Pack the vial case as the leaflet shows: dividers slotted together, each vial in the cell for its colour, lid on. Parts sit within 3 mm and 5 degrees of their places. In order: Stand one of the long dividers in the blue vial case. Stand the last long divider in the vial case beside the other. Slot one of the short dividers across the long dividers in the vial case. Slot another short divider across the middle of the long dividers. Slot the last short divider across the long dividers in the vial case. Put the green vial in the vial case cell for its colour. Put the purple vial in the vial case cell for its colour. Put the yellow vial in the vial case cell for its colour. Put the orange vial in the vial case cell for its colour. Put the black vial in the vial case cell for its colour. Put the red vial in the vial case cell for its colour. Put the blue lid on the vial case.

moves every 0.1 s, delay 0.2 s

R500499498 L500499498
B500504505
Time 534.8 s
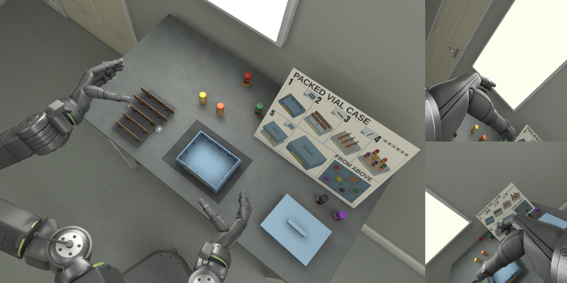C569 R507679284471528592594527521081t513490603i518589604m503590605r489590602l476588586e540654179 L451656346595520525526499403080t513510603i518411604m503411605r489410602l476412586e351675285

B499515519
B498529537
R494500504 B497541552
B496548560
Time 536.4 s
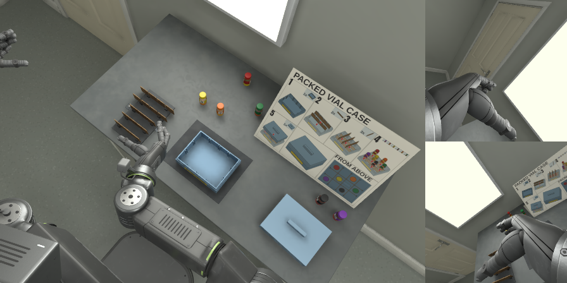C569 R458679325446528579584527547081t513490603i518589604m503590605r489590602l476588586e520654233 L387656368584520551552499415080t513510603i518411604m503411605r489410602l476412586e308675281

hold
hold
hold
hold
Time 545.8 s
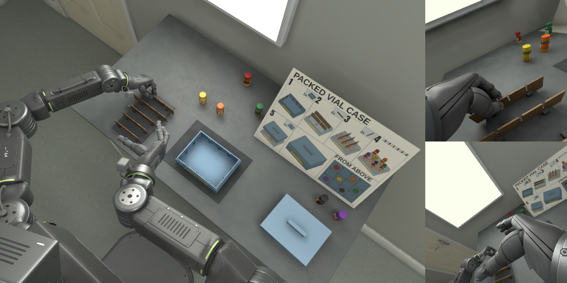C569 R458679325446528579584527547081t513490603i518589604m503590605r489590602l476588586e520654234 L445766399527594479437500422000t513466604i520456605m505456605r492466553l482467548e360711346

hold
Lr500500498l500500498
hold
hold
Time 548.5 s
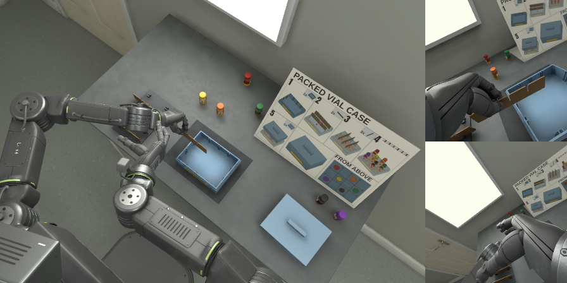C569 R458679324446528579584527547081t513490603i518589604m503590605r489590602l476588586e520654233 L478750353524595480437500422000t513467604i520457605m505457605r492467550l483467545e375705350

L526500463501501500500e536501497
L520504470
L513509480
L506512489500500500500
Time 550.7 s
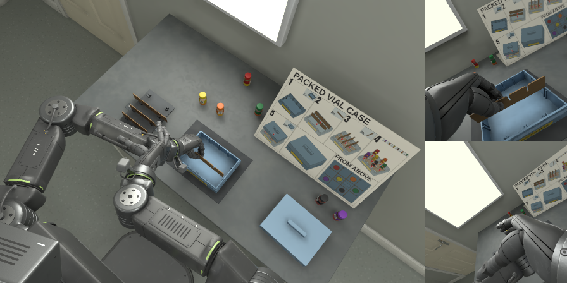C569 R458679324446528579584527547081t513490603i518589604m503590605r489590602l476588586e520654234 L490754336525596486439504421000t513467604i520457605m505457605r492467550l483467545e393709348

L501505498
L502505498
L501506498
L500506499500500499500
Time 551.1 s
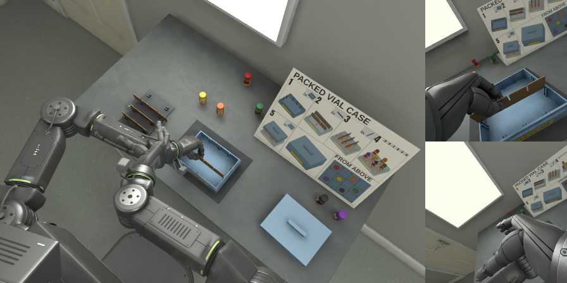C569 R458679324446528579584527547081t513490603i518589604m503590605r489590602l476588586e520654234 L490756335526596487439506421000t513467604i520457605m505457605r492467550l483467545e393710348

L498507499499500499500
L498507500499500498500
L498507500499500498500
L498507500499500498500
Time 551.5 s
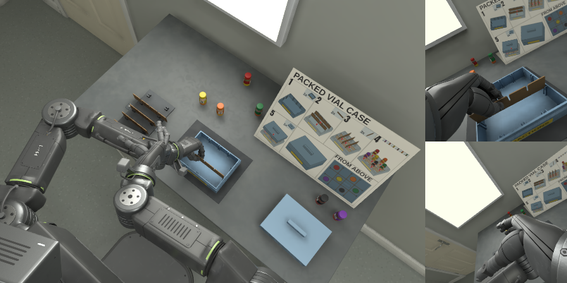C569 R458679324446528579584527547081t513490603i518589604m503590605r489590602l476588586e520654234 L490758335526595486439506421000t513467604i520457605m505457605r492467550l483467545e393712348

L498507500499500498500
L498507500e498502500
L499507500
L499507500
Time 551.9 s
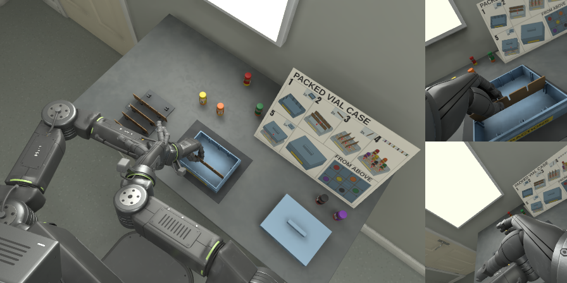C569 R459679324446528579584527547081t513490603i518589604m503590605r489590602l476588586e520654233 L490761335529595485440506421000t513467604i521457605m506457605r492467550l483467545e391714348

L499506499
L499506499
L500506499
L500507499
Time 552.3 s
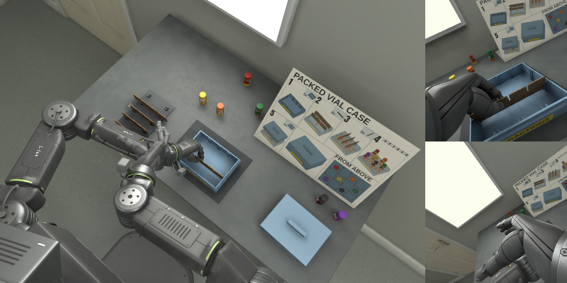C569 R458679324446528579584527547081t513490603i518589604m503590605r489590602l476588586e520654233 L490763336529595485440506421000t513467604i520457605m506457605r492467550l483467545e391714348

L500506499
hold
hold
hold
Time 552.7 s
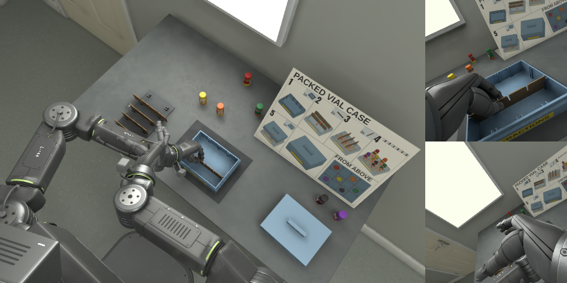C569 R458679324446528579584527547081t513490603i518589604m503590605r489590602l476588586e520654233 L490766336529595485440506421000t513467604i520457605m506457605r492467550l483467545e391716347

hold
L499499499500499500500t501494498i499503499m500503499
L499499499500497500500t500501500i500499500m500499500
hold
L500498499t500501500i500498500m500498500
L500490499500500500500t500502500i500498500m500498500
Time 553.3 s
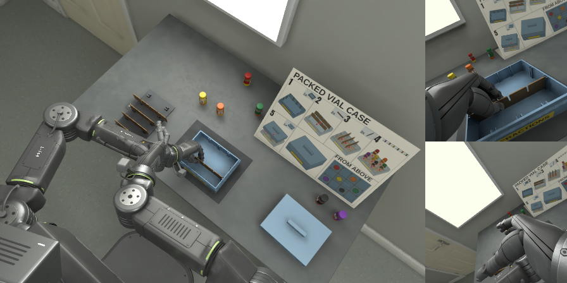C569 R458679324446528579584527547081t513490603i518589604m503590605r489590602l476588586e520654233 L490766336529595485440506420000t513468604i521456605m506456606r492467550l483467545e391716347

L499479501500502500500t500503500i500497500m500497500
L492470508t500508500i500491500m500491499r500500502l500500501
L483466517500502501500t500506500r500500503e480477506
L471473530500501502500l500500503e466477506
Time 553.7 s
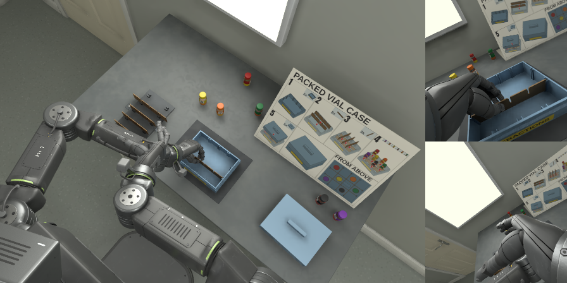C569 R459679324446528579584527547081t513490603i518589604m503590605r489590602l476588586e520654233 L490763336529595486441506419004t513470604i521454605m506453606r492467550l483467545e391715347

L460483540500501503500l500500503e457482503
L453493547500501503500i499499500r500500502e451487500
L451497550500501503500e449490497
L450499551501501503500r500500502l500500502e454490495
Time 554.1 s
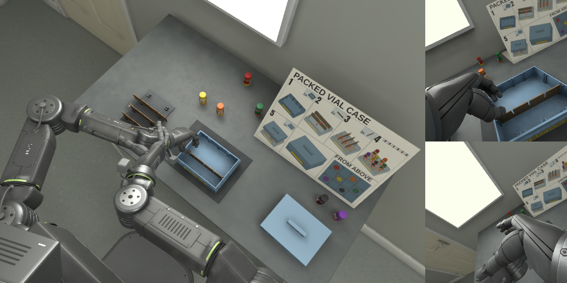C569 R459679324446528579584527547081t513490603i518589604m503590605r489590602l476588586e520654233 L482754344527595485440505420017t513476604i521446605m506445605r492467552l482467547e382708349

L450499551501500504500
L450500551501500504500
L451499551r500500501
L451500551500501503500
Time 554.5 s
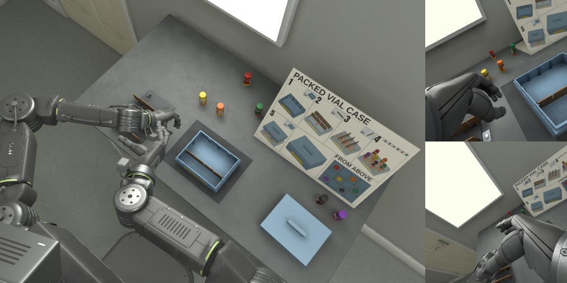C569 R458679324446528579584527547081t513490603i518589604m503590605r489590602l476588586e520654233 L466754362524596485439503421018t513476604i520445605m506445605r492467555l482467550e365705348

L452500549500501503500
L456504544501500503500e482497493
L463510538501500503500e488498495
L473518526
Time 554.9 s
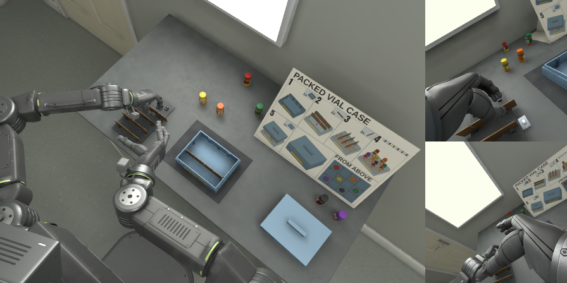C569 R458679324446528579584527547081t513490603i518589604m503590605r489590602l476588586e520654233 L450754379520597485438501422018t513476604i520445605m506445605r492467555l482467550e354703345

L484525516
L492525507501500501500
L497522502
L499513499
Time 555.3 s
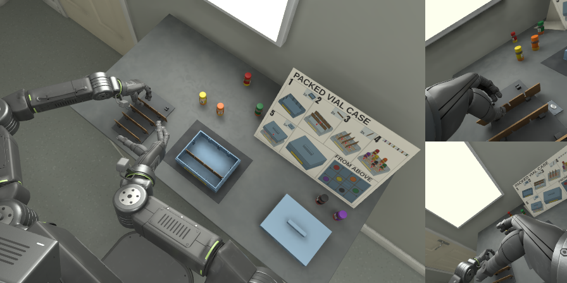C569 R458680325446528579584527547081t513490603i518589604m503590605r489590602l476588586e520654233 L440759390518597485438500422018t513476604i520445605m506445605r492467555l482467550e351704344

hold
hold
hold
hold
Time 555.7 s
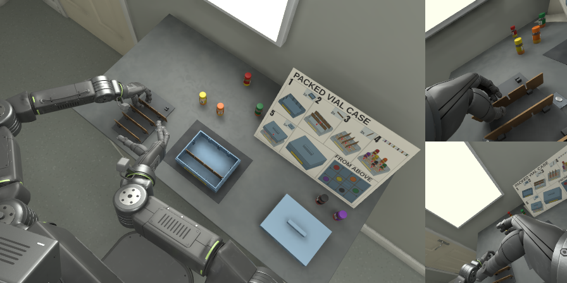C569 R458679325446528579584527547081t513490603i518589604m503590605r489590602l476588586e520654233 L439765391518597486438500422018t513476604i520445605m506445605r492467555l482467550e352706344

hold
hold
L501498498
hold
hold
L501499499
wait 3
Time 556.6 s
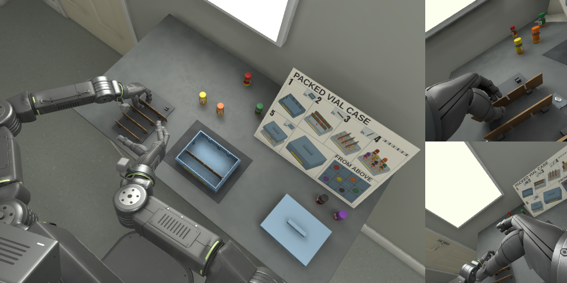C569 R458679325446528579584527547081t513490603i518589604m503590605r489590602l476588586e520654233 L439765390517597486438500422018t513476604i520445605m506445605r492467555l482467550e352706344

L500499499t500496500i500505500m500504500
L500499500501501500500
Lt500496500i500505500m500504500
Lt500496500i500505500m500505500
Li500505500
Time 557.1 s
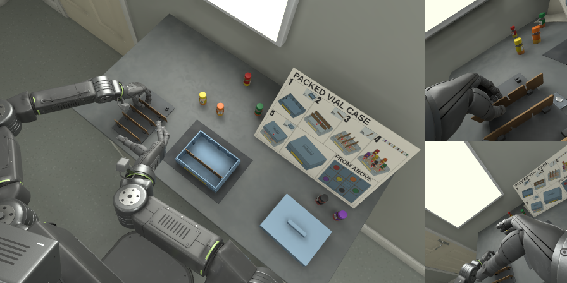C569 R458679325446528579584527547081t513490603i518589604m503590605r489590602l476588586e520654233 L439765391517597486437500422011t513473604i520449605m506449605r492467555l482467550e352706344

Lt500496500i500505500m500505500
Lt500496500i500506500m500505500
Lt500496500m500505500
Lt500498500i500502499m499502500
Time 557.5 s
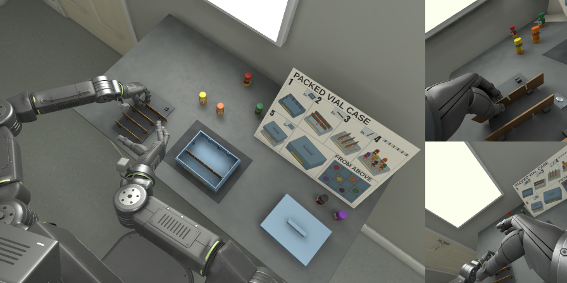C569 R458679325446528579584527547081t513490603i518589604m503590605r489590602l476588586e520654233 L439765391517598487437500422002t513469604i520455606m506454605r492467555l482467550e352706344

Lt500495498i499503498m499501499r500499499
Lt501489496i498505498m499503498r500500498l501500498
Lt501486494i498507497m500505496r500500497
Lt501488495m500505497
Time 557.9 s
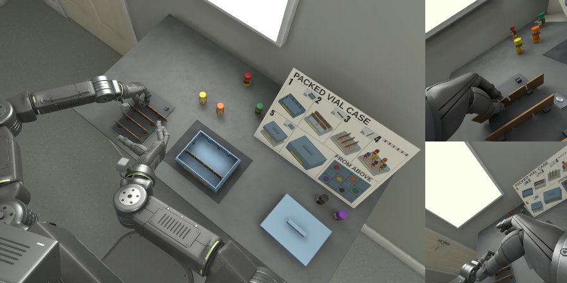C569 R458679325446528579584527547081t513490603i518589604m503590605r489590602l476588586e520654233 L439765391517598487437500422000t513468604i520456605m505456605r492466555l482467550e352706344

Lt501488495i498508497m500506497r500500498l501500498
Lm499505498r500500498
Lr500500498l500500498
Lt502488496
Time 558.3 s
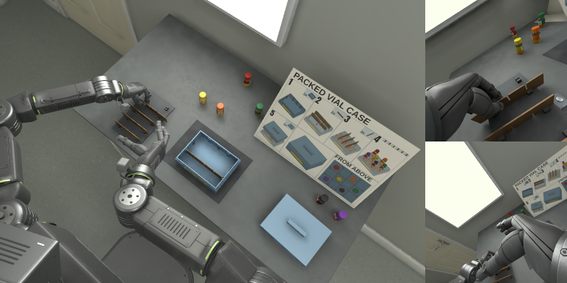C569 R458679325446528579584527547081t513490603i518589604m503590605r489590602l476588586e520654233 L439765391517598487437500422000t513467604i519457606m506456605r492467552l483467547e352706344

hold
hold
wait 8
Le500510499
Le500517498
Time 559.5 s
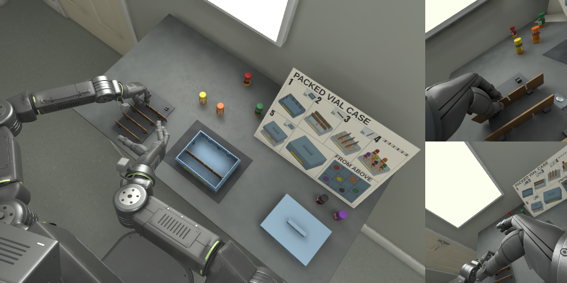C569 R458679325446528579584527547081t513490603i518589604m503590605r489590602l476588586e520654233 L439765391517598487437500422000t513467604i519457606m505456605r492467551l483467546e352706344

Le500522497
L500499499e500522496
Le501523496
Le501524495
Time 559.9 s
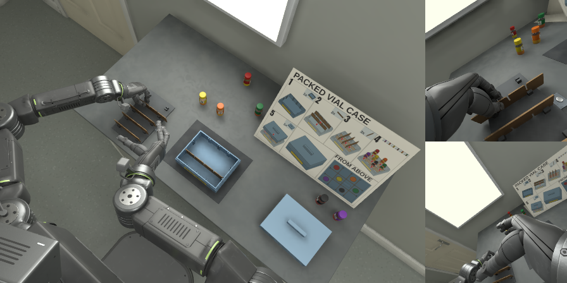C569 R458679325446528579584527547081t513490603i518589604m503590605r489590602l476588586e520654233 L439765391517598486437500422000t513467604i519457606m505456605r492467551l483467546e351710343

hold
hold
hold
hold
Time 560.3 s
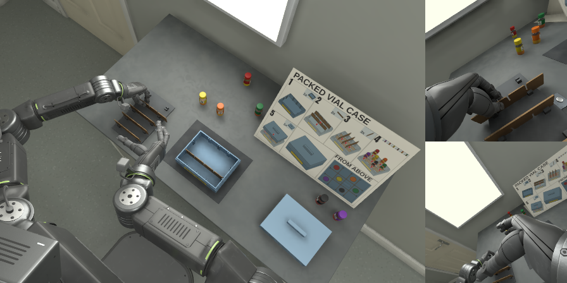C569 R458679325446528579584527547081t513490603i518589604m503590605r489590602l476588586e520654233 L439765391517598486437500422000t513467604i519457606m505456605r492467551l483467546e351717342

hold
L500490498
L502480497
L509470491
L519466483
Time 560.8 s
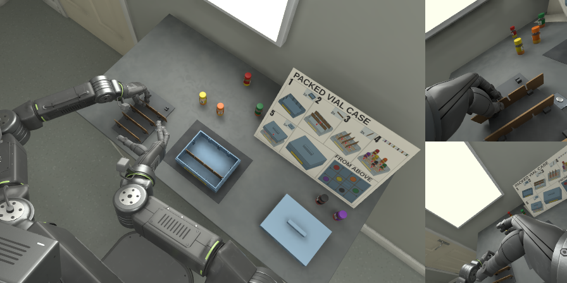C569 R458679325446528579584527547081t513490603i518589604m503590605r489590602l476588586e520654233 L439765391517598486437500422000t513467604i519457606m505456605r492467551l483467546e351717342

L533471472
L544479464500500501500
L551486458
L554490456501500501500
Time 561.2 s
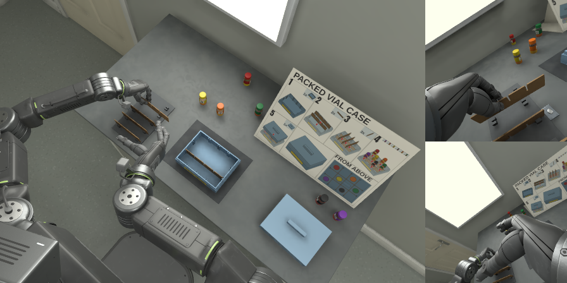C569 R458679324446528579584527547081t513490603i518589604m503590605r489590602l476588586e520654233 L444755386517598487437501422000t513467604i519457606m505456605r492467551l483467546e353715343

L554492455e544506509
L554493455e547504508
L554492455e551504506
L554493455501500501500e553501504
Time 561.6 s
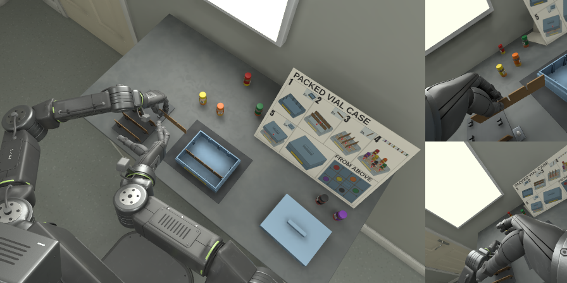C569 R458679325446528579584527547081t513490603i518589604m503590605r489590602l476588586e520654233 L461752373516598487437500422000t513467604i519457606m505456605r492467551l483467546e365718346

L552493456e553488504
L549493458e550476504
L544494462e546471502
L539496467500501500500e543473499
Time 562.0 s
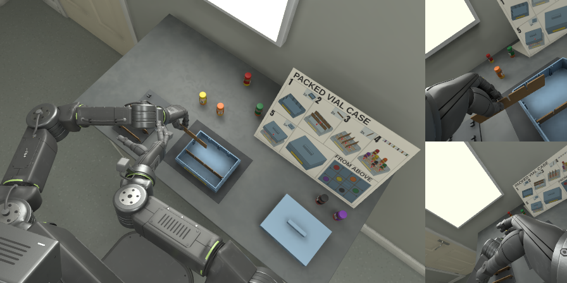C569 R458679325446528579584527547081t513490603i518589604m503590605r489590602l476588586e520654233 L479750358515598488437500422000t513467604i519457606m505456605r492467551l483467546e382718348

L532500473e535481497
L525505478e529493495
L515509486501500500500
L508512492
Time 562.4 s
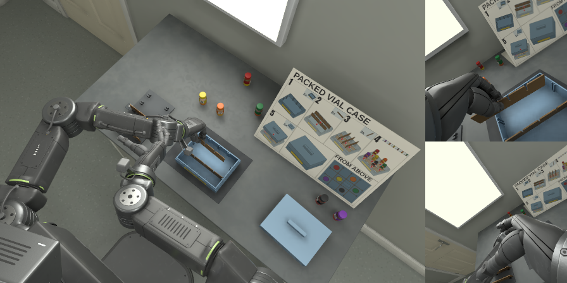C569 R459679324446528580584527547081t513490603i518589604m503590605r489590602l476588586e520654233 L493748347515598488437500422000t513467604i519457606m505456605r492467551l483467546e396709348

L502510497
L500505499500500500500
hold
hold
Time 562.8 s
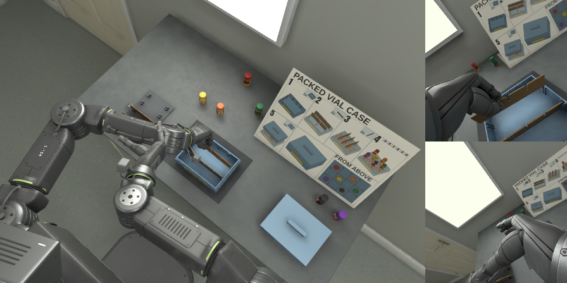C569 R459679324446528579584527547081t513490603i518589604m503590605r489590602l476588586e520654233 L497752343514598489437500422000t513467604i519457606m505456605r492467551l483467546e401710346

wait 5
L498501500501499499500
L498503500501499496500
L498505500501498495500
L499506500
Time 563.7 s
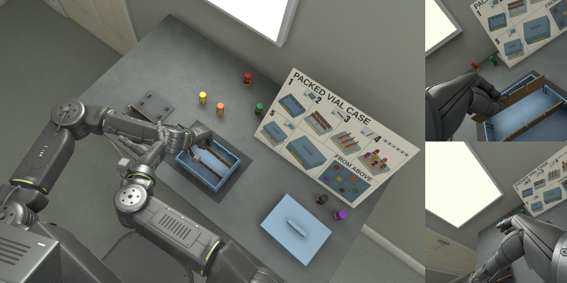C569 R459679324446528579584527547081t513490603i518589604m503590605r489590602l476588586e520654233 L497752343515598489437500422000t513467604i519457606m505456605r492467551l483467546e401710346

L499507499501499498500
L500506498
L501505498
L501505498
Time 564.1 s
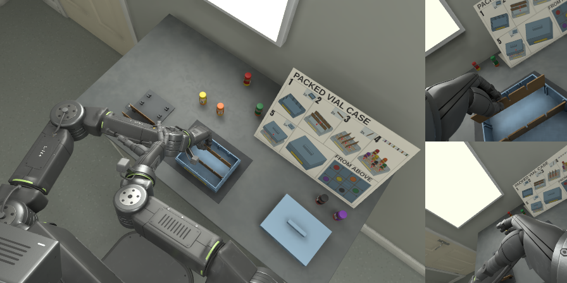C569 R458679324446528579584527547081t513490603i518589604m503590605r489590602l476588586e520654233 L497755344519598490439504421000t513467604i519457606m505456605r492467551l483467546e399712346

L500506498
L499507499499500499500
L499507499
L498507500499500498500
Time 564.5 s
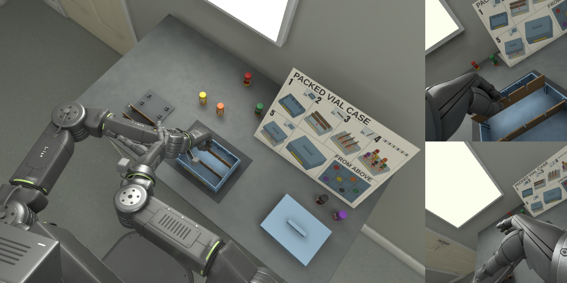C569 R459679324446528579584527547081t513490603i518589604m503590605r489590602l476588586e520654233 L497757343519598490439504421000t513467604i519457606m505456605r492467551l483467546e399713346

L498506500499500498500
L498506500498500498500
L498507500
L499507500499500499500
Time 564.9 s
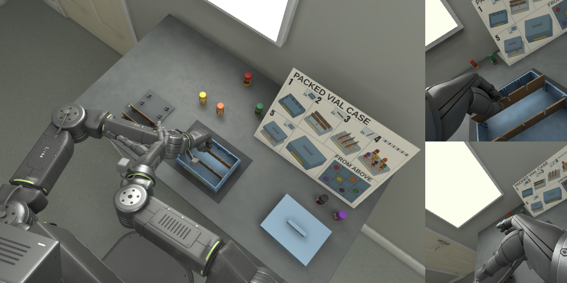C569 R458679324446528579584527547081t513490603i518589604m503590605r489590602l476588586e520654233 L497759343521597489439504421000t513467604i519457606m505456605r492467551l483467546e398715346

L499507500
L499507500
L499507500
L499507499
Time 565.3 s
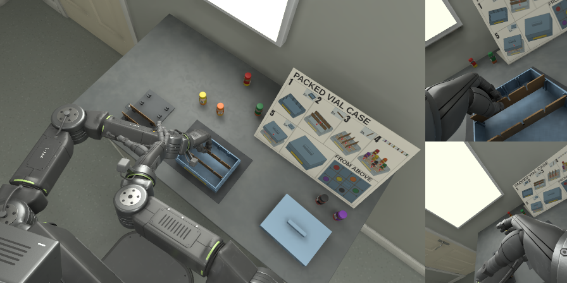C569 R459679324446528579584527547081t513490603i518589604m503590605r489590602l476588586e520654233 L497761344522597488439504421000t513467604i519457606m505456605r492467551l483467546e398717346

L499507499
L500507499
L500505499
hold
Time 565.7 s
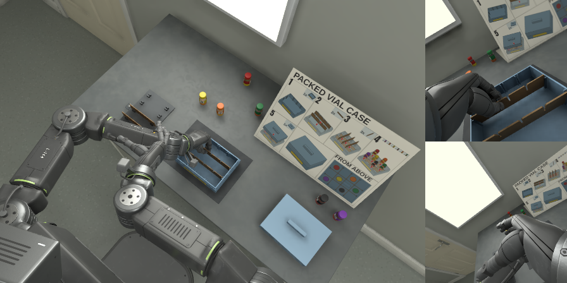C569 R458679324446528579584527547081t513490603i518589604m503590605r489590602l476588586e520654233 L496764344522597488439504421000t513467604i519457606m505456605r492467551l483467546e397718346

hold
hold
L499500499500499500500t502491497i499505498m500503498
L499500499500498500500t500498499i500502499m500501499
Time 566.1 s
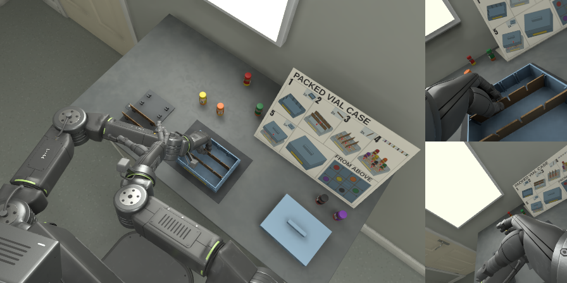C569 R458679324446528579584527547081t513490603i518589604m503590605r489590602l476588586e520654233 L497765344522597488439504421000t513467604i519457606m505456605r492467551l483467546e397719345

Lt500501500i500499500m500499500
L500498499500498500500t500501500i500499500m500499500
L500490499500500500500t500502500i500498500m500498500
L498481500500502500500t500502500i500497500m500497500e497487504
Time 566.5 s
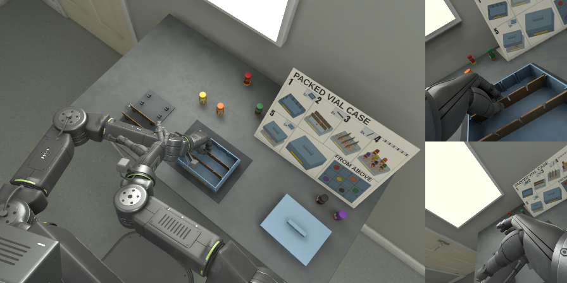C569 R458679324446528579584527547081t513490603i518589604m503590605r489590602l476588586e520654233 L496765344522597488440504420000t513468604i520456606m505456605r492467551l483467546e398719345

L491471504t500506500i499492500m500493500r500500501l500500501
L482467509501502501500t500506500i500491500m500492500r500500503l500500502
L468472518502501502500
L455482526502500504500r499499503l500500502
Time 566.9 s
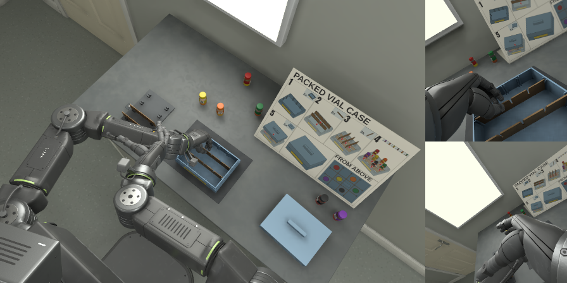C569 R459679324446528579584527547081t513490603i518589604m503590605r489590602l476588586e520654233 L496761344522597488439504421006t513471604i519452606m505452605r492467551l482467546e397716346

L446492531502500505500r499500502
L441497533502500505500l500500501e447490502
L440499533502501505500r500500501l500500501e447489499
L441499533503501505500l500500501e448489496
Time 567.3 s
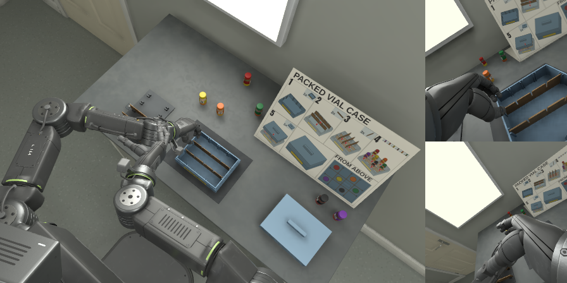C569 R458679324446528579584527547081t513490603i518589604m503590605r489590602l476588586e520654233 L483754352519598490438504421017t513475604i520446606m505446605r492466554l482467549e385711349

L441500533503500505500e450489493
L442500533503500505500
L443500533502500505500
L444502531502500505500
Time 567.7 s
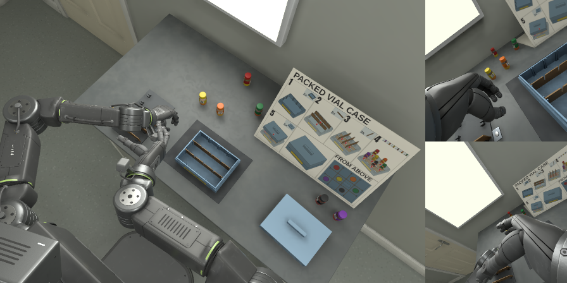C569 R458679324446528579584527547081t513490603i518589604m503590605r489590602l476588586e520654233 L463754364514599493438503422017t513475604i520445606m505446605r492466555l482467550e366708348

L450506528502500505500
L458512524502500504500
L471519516
L483524509501500502500
